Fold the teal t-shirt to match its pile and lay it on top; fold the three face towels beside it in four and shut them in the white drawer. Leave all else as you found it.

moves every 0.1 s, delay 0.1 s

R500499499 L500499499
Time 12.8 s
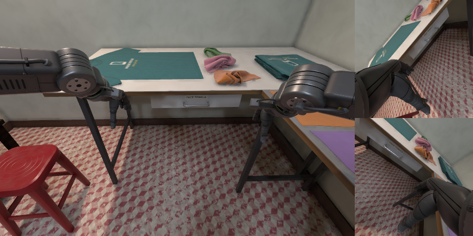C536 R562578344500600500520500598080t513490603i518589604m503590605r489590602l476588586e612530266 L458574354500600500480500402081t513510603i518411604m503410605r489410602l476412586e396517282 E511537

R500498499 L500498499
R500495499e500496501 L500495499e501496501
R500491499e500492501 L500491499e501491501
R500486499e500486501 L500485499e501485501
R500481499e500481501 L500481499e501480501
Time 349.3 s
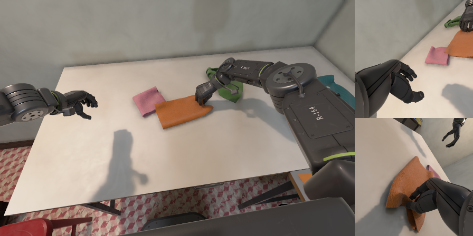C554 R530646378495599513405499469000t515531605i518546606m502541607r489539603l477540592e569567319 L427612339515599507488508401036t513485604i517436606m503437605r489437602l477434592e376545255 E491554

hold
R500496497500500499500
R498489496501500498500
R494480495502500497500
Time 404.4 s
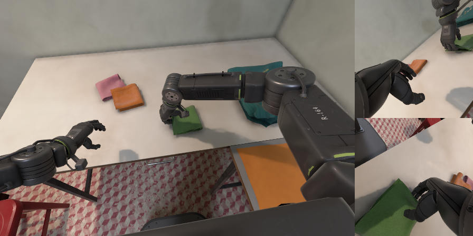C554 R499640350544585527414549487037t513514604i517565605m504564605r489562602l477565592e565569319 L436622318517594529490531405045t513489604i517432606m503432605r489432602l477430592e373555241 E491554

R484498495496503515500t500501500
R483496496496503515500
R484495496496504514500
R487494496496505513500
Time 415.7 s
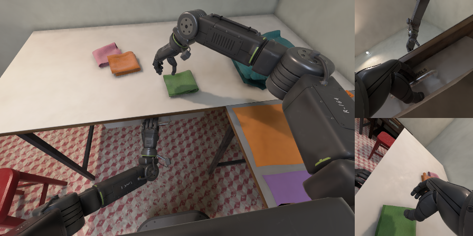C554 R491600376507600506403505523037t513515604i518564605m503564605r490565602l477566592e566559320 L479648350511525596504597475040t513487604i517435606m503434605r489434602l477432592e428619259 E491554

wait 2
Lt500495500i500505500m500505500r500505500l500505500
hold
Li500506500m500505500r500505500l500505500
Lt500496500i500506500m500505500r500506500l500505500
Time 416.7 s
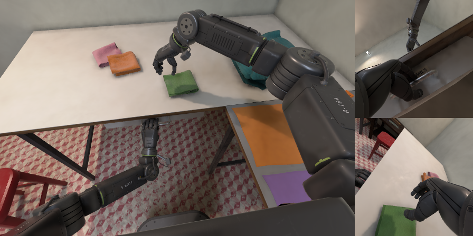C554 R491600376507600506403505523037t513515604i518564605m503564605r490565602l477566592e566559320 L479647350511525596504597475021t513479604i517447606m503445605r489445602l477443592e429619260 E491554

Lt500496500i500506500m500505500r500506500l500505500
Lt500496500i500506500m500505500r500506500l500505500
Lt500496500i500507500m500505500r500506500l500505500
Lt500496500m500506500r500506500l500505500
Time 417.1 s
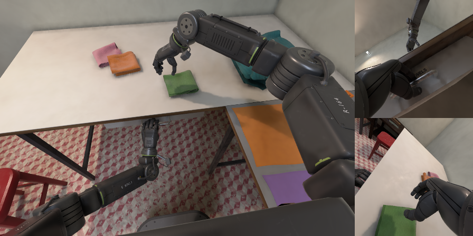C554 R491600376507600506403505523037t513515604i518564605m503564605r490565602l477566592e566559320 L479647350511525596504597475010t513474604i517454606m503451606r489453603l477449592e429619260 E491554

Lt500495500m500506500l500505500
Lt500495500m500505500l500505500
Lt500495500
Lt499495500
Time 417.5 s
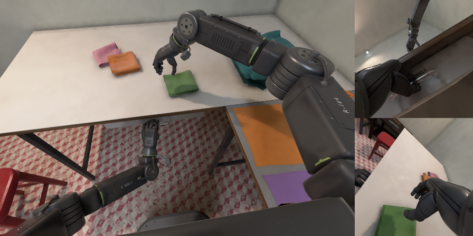C554 R491600376507600506403505523037t513515604i518564605m503564605r490565602l477566592e566559320 L479647350511525596504597475000t513469605i517457606m503458606r489458603l477455592e428619260 E491554

Lt500497500
Lt501489496i500508497m500504498r500504500l500504500
Lt503478489i499514494m501506496
Lt504471484i498518491m501508495
L500499498l501502499
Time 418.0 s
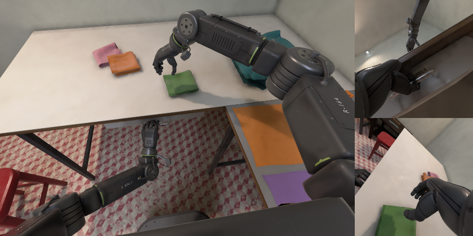C554 R491600376507600506403505523037t513515604i518564605m503564605r490565602l477566592e566559320 L479648350511525596504597475000t513465604i518458605m504461604r489461603l477459592e429619260 E491554

L500499495
L501499491
L502498486
L503498480
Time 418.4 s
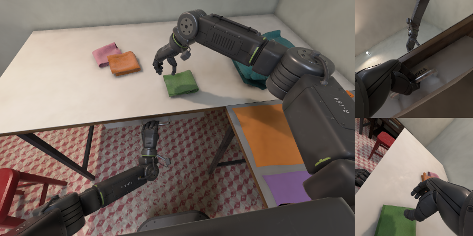C554 R491600376507600506403505523037t513515604i518564605m503564605r490565602l477566592e566558320 L479648349511525596504597475000t513464604i518458605m505462603r489462603l477459592e428619259 E491554

L504498475
L504498473
L504498473
L504498473
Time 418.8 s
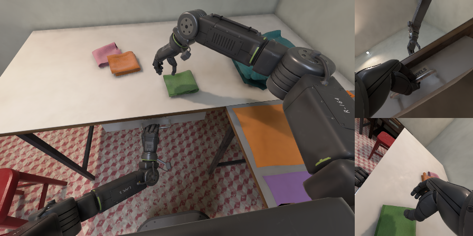C554 R491600376507600506403505523037t513515604i518564605m503564605r490565602l477566592e566558320 L480648344511525596504597475000t513465604i518458605m505462603r489462603l477459592e427619255 E491554

L504498473
L504498473
L504498473
L504498474
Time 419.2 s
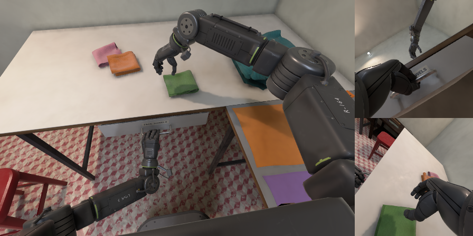C554 R491600376507600505403505523037t513515604i518564605m503564605r490565602l477566592e566558320 L481648337511525596504597475000t513465604i518458605m505462603r489462603l477459592e425620251 E491554

L504498474
L504498473
L504498473
L504498473
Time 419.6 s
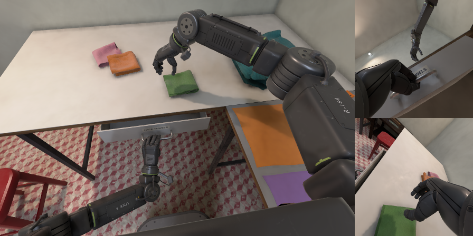C554 R491601376507600505403505523037t513515604i518564605m503564605r490565602l477566592e566558320 L482648331511525596504597475000t513465604i518458605m505463603r489462603l477459592e423621248 E491554

L504498474
L504498474
L504498473
L504498473
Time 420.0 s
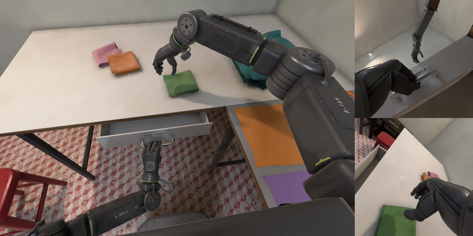C554 R491601376507600505403505523037t513515604i518564605m503564605r490565602l477566592e566558320 L483648324511525596504597475000t513465604i518458605m505463603r489462603l477459592e422621244 E491554

L504498473
L504498473
L504498473
L504498473
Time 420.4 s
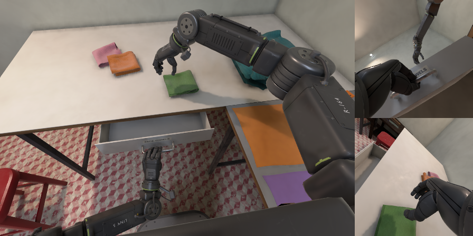C554 R491601376507600505403505523037t513515604i518564605m503564605r490565602l477566592e566558320 L484648318511525596504597475000t513465604i518458605m505463603r489462603l477459592e422622240 E491554

L504498473
L504498473
L504498473
L504498473
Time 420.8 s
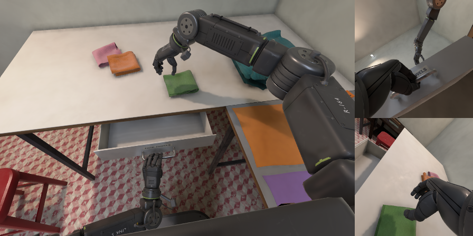C554 R491601376507600505403505523037t513515604i518564605m503564605r490565602l477566592e566558320 L485648311511525596504597475000t513465604i518458605m505463603r489462603l477459592e421622237 E491554

L504498474
L504498474m499504498
L503498477
L503498480
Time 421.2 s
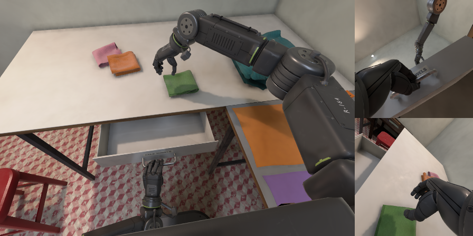C554 R491601376507600506403505523037t513515604i518564605m503564605r490565602l477566592e566558320 L486648305511525596504597475000t513465604i518458605m505463603r489462603l477459592e421622234 E491554

L502498485
hold
hold
hold
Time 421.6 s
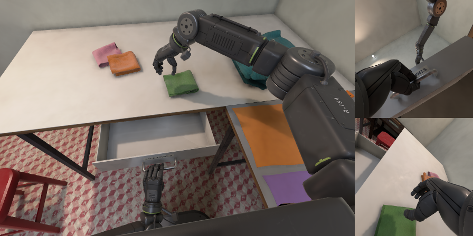C554 R491601376507600506403505523037t513515604i518564605m503564605r490565602l477566592e566558320 L486648302511525596504597475000t513465604i518458605m504463603r489462603l477459592e420622232 E491554

L501498492
L501498490e501500491
L501498488e501500487
L502498486e501500486
L502498486e501500488
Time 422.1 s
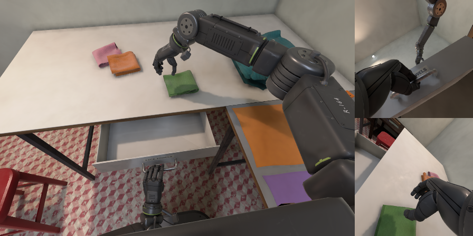C554 R491601376507600505403505523037t513515604i518564605m503564605r490565602l477566592e566558320 L487648300511525596504597475000t513465604i518458605m504463603r489462603l477459592e421622230 E491554

L502498485e500500489
L502498486e500500490
L502498486e500500490
L502498486e500500490
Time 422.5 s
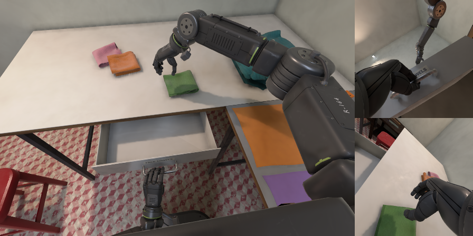C554 R491601376507600505403505523037t513515604i518564605m503564605r490565602l477566592e566558320 L487648298511525596504597475000t513465604i518458605m504463603r489462603l477459592e421623227 E491554

L502498485e500499490
L502498485e500499490
L502498485e501499490
L502498486e501499490
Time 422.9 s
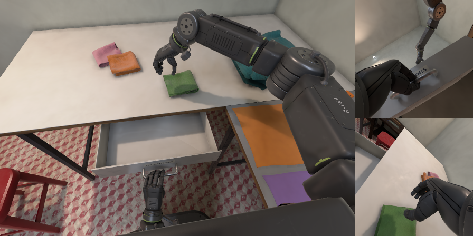C554 R491601376507600506403505523037t513515604i518564605m503564605r490565602l477566592e566558320 L487648296511525596504597475000t513464604i518458605m504463603r489462603l477459592e422623225 E491554

L502498486e501499490
L502498486e500500490
L502498485e500499489
L502498485e500499489
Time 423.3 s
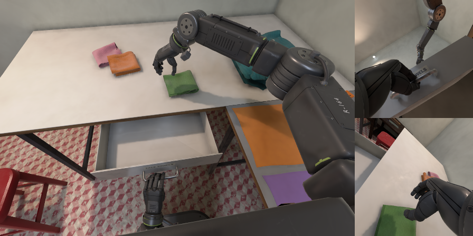C554 R491601376507600505403505523037t513515604i518564605m503564605r490565602l477566592e566558320 L488648293511525596504597475000t513464604i518458605m504463603r489462603l477459592e422623222 E491554

L502498486e501499490
L502498486e501499490
L502498486e501499490
L502498485e501499490
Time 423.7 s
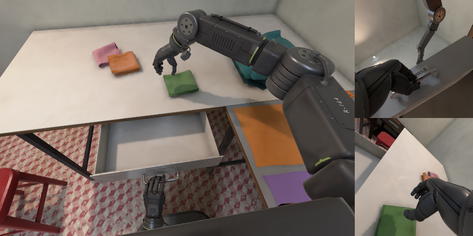C554 R491601376507600506403505523037t513515604i518564605m503564605r490565602l477566592e566558320 L488648291511525596504597475000t513465604i518458605m504463603r489462603l477459592e423622220 E491554

L502498485e501498490
L502498485e501498490
L502498486e501498490
L501498486e501499490
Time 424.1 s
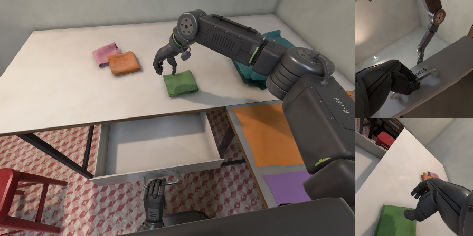C554 R491601376507600506403505523037t513515604i518564605m503564605r490565602l477566592e566559320 L488648288511525596504597475000t513465604i518458605m504463603r489462603l477459592e423622217 E491554

L502498486e501499490
L502498485e501498490
L502498485e501498490
L502498485e501498490
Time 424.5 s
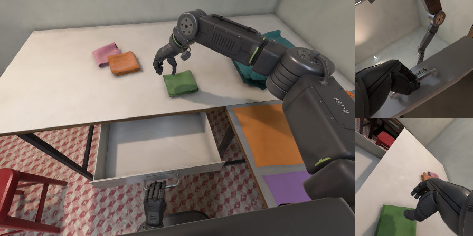C554 R491601376507600506403505523037t513515604i518564605m503564605r490565602l477566592e566559320 L489648286511525596504597475000t513465604i518458605m504463603r489462603l477459592e424622215 E491554

L502498486e501498490
L502498486e501498490
L501498486e501498490
L501498485e501498490
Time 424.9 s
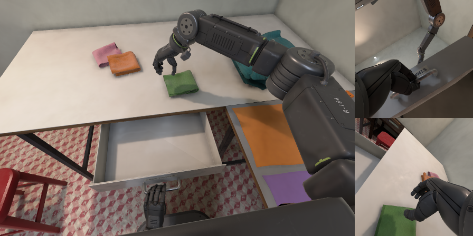C554 R491601376507600505403505523037t513515604i518564605m503564605r490565602l477566592e566559320 L489648283511525596504597475000t513465604i518458605m504463603r489462603l477459592e424622212 E491554

L502498485e501498490
L502498486e501498490
L502498486e501498490
L502498486e501497490
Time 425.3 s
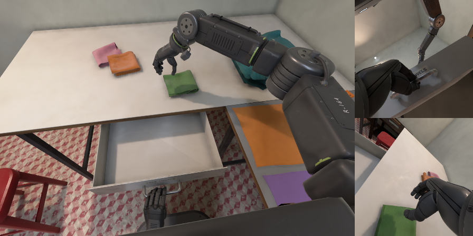C554 R491600376507600506403505523037t513515604i518564605m503564605r490565602l477566592e566558320 L490648281511525596504597475000t513465604i518458605m504463603r489462603l477459592e425621210 E491554

L502498485e501497491
L501498485e501497491
L501498485e501497490
L501498486e502497490
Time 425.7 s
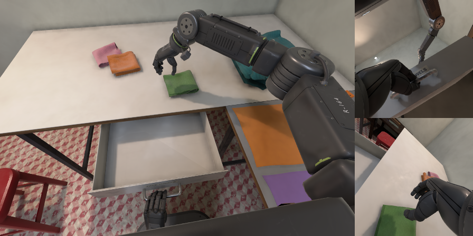C554 R491601376507600506403505523037t513515604i518564605m503564605r490565602l477566592e566558320 L490648278511525596504597475000t513465604i518458605m504463603r489462603l477459592e425621208 E491554

L502498486e502497490
L502498485e502497490
L502498485e501497490
L501498486e501497491
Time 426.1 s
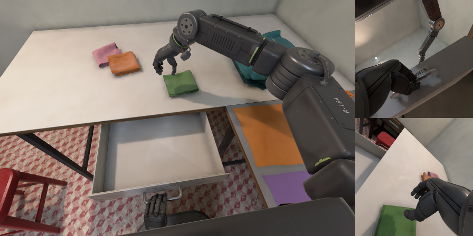C554 R491601376507600505403505523037t513515604i518564605m503564605r490565602l477566592e566559320 L490648276511525596504597475000t513465604i518458605m504463603r489462603l477459592e426620205 E491554

L501498486e502497490
L502498486e503496489
L501498487e502497490
hold
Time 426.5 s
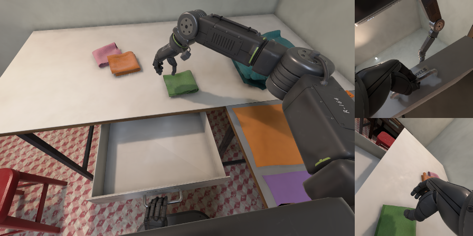C554 R491601376507600506403505523037t513515604i518564605m503564605r490565602l477566592e566559320 L491648274511525596504597475000t513465604i518458605m504464603r489462603l477459592e427620203 E491554

hold
hold
L500499499
hold
Lm500504498
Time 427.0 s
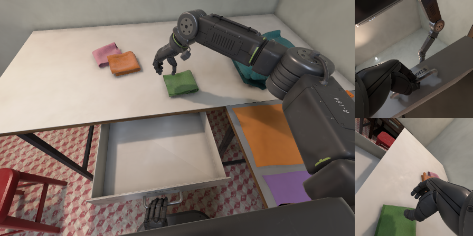C554 R491600376507600506403505523037t513515604i518564605m503564605r490565602l477566592e566559320 L491648273511525596504597475000t513464604i518458605m504464603r489462603l477459592e427619202 E491554

hold
L500500500l500501500
Li498518491
Ll500502499
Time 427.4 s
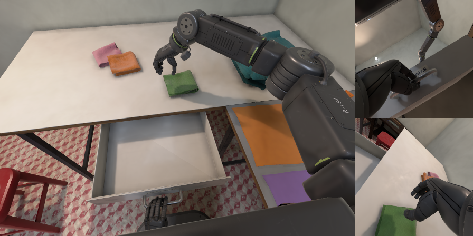C554 R491600376507600506403505523037t513515604i518564605m503564605r490565602l477566592e566559321 L491648274511525596504597475000t513463603i518458605m503464603r489462603l477459592e428620203 E491554

Lt504475486
Lt503476486
Lt501487493i500510496m501502499l501501500
Lt500500499i501500500m500501500l500500501
Lt499503500i500497501m500499500r500499500l500499500
Lt499503500m499498500r500498500l501499499
Lt499503500i500496501m499497500r500497500l500498500
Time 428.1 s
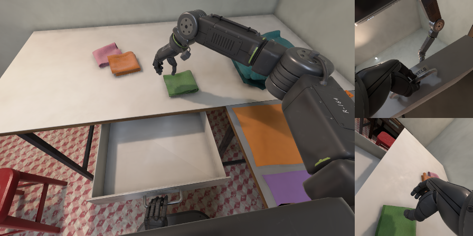C554 R491600376507600506403505523037t513515604i518564605m503564605r490565602l477566592e566559321 L491648274511525596504597475000t513466603i519455606m503464603r489461603l477458592e428620203 E491554

Lt499503500i500495501m499497500r500496500l500496500
Lt498509501i500493499m499488501r500491500l499490500
Lt499515501i499491497m499479503r499481501l499484500
L500499499t500518501i499485499m500481502r500481500l499485500
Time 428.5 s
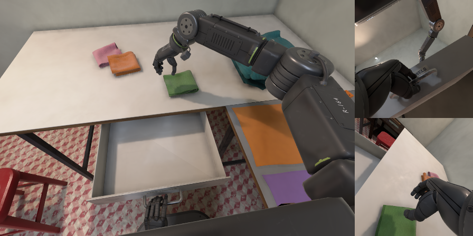C554 R491600376507600506403505523037t513515604i518564605m503564605r490565602l477566592e566559321 L491648274511525596504597475006t512472603i518450607m502456603r489454603l477451592e428620203 E491554

Lt500514501i500485500m501487501r501485499l500486500
Lt500507500m501491500r501492499l501490500
Lt500502500m501494500r500495500
Lt501500500i500500499
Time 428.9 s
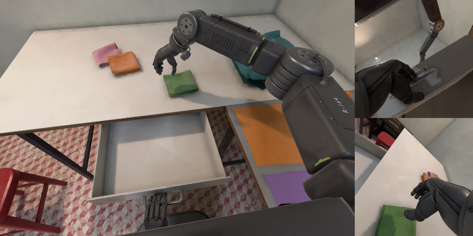C554 R491600376507600506403505523037t513515604i518564605m503564605r490565602l477566592e566559321 L491648274511525596504597475039t512487604i518435606m502437605r490436602l477434592e428620203 E491554

Lr500499500
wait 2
L501498490499500500500
L501496481498501500500e499493485
L501495477497501499500e499491480
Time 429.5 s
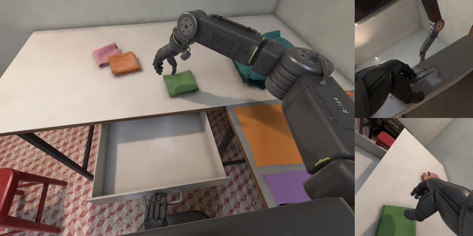C554 R491600376507600506403505523037t513515604i518564605m503564605r490565602l477566592e566559321 L491648274511525596504597475040t513487604i518435605m503435605r490434602l477432592e427619202 E491554

L500495479497501499500e500490480
L500495482497500499500
L500496484497500500500
L501497489
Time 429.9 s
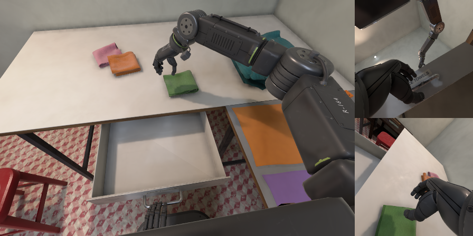C554 R491600377507600506403505523037t513515604i518564605m503564605r490565602l477566592e566559321 L491646267512528595505596471040t513487604i518435605m503435605r490434602l477432592e427616196 E491554

hold
hold
hold
hold
R500500499 L500498499
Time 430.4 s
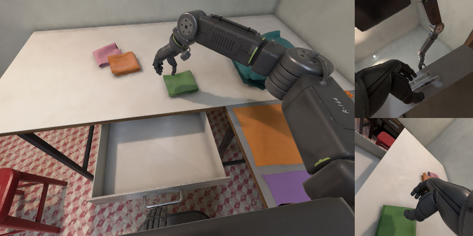C554 R491601377507600506403505523037t513515604i518564605m503564605r490565602l477566592e566559321 L491646264512530595504595469040t513487604i518435605m503435605r490434602l477432592e427615194 E491554

Re499498500 L500494499e500495499
Re499496500 L500490499e500490500
Re499493499 L500486499e501485500
Re499491499 L500482499e501482501
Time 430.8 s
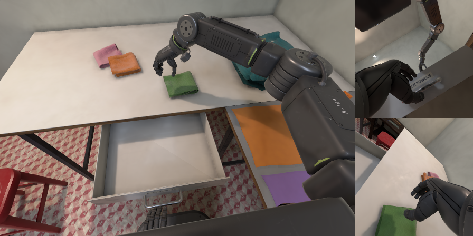C554 R491603377507600506403505523037t513515604i518564605m503564605r490565602l477566592e566560321 L491645264512530595504595469040t513487604i518435605m503435605r490434602l477432592e426616194 E491554

Re498489499 L500479499e501479500
Re498488499 L500477499e500477500
Re498487498 L500475499e500476500
Re497487498 L500474500e500475501
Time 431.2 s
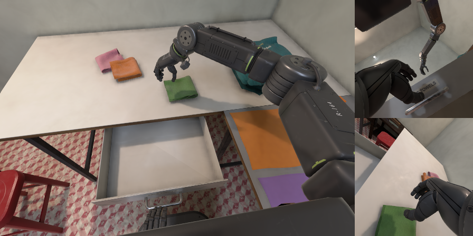C554 R491610377507600506403505523037t513515604i518564605m503564605r490565602l477566592e565564320 L491645264512530595504595469040t513487604i518435605m503435605r490434602l477432592e426616194 E491554

Re497487498 L500475500e501475501
Re497488498 L500476499e501476501
Re497489498 L500479499e501479500
Re497491498 L500482499e500482500
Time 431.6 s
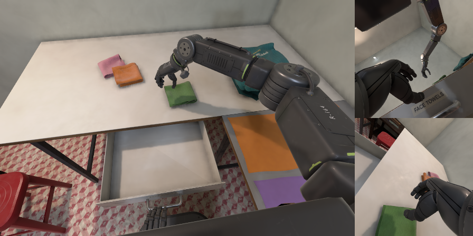C554 R491618376507600505403505523037t513515604i518564605m503564605r490565602l477566592e564568320 L491646264512530595504595469040t513487604i518435605m503435605r490434602l477432592e427616194 E491554

R500499499e498493499 L500486499e500486500
R500498499e498495499 L500490499e500491500
hold
hold
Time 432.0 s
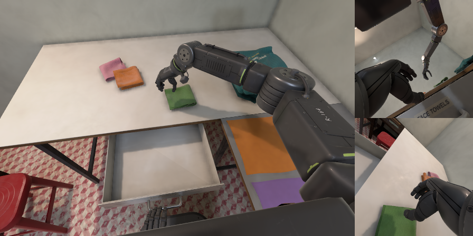C554 R491623376507600506403505523037t513515604i518564605m503564605r490565602l477566592e564570319 L491646264512530595504595469040t513487604i518435605m503435605r490434602l477432592e427615194 E491554

hold
Rt500499500i500501500r500501500l500501500 L500499500
R502499499500503500500t500494500i500506500m500505500r500506500l500506500 L499496503497499500500
R503499499500507500500 L497492507494498499500
R506498498499513500500 L494486513490497499500
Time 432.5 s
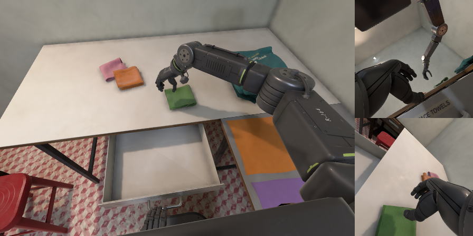C554 R491623376507600506403505524040t513513604i518566606m503566605r490566602l477568592e564569319 L491645264512531594504595468040t513487604i518435605m503435605r490434602l477432592e426615194 E491554

R508498498499517501500m500502500 L491483519488497499500
R509498498499520501500 L488483524486497499500
R510499498499521501500 L487485528486497499500
R510500498499521502500 L484488531487498499500
